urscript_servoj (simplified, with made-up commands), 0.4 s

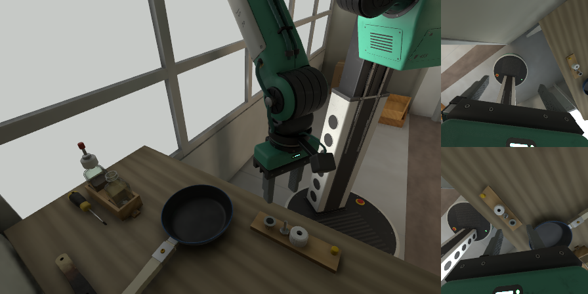R joints -8 115 -35 118 97 -41 4, 350 -561 204, 0 0 -100, 25 -97 0, 52. L joints 165 -1 -133 124 -14 45 -124, 347 -5 461, 0 0 -100, 0 -100 0, 110. Torso joints 774. Base. Camera 645 -724 542, -81 12 -57, 19 98 -6
right: servoj([-0.1420, 2.0102, -0.6076, 2.0565, 1.6912, -0.7207, 0.0700])
right: rq_move(133)
left: servoj([2.8800, -0.0261, -2.3211, 2.1695, -0.2476, 0.7844, -2.1589])
left: rq_move(0)
set_torso([0.774])
set_base([0.000, 0.000, 0.0000])

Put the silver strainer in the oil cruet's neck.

right: servoj([-0.2542, 1.8779, -0.6695, 2.0587, 1.3822, -0.6147, 0.0411])
set_base([0.000, 0.000, 0.0003])
